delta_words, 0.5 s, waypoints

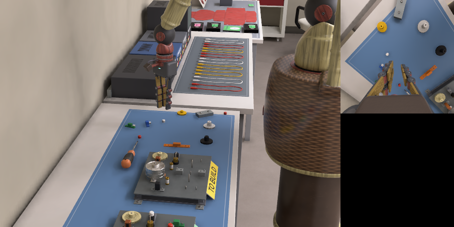R -21 742 1774, 0 100 -1, 66 -1 -75, 24. Base. Camera 847, 0 41 91, 100 0 0

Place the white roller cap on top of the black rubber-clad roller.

R left 7 down 55 away 51 cw 5 B500500500
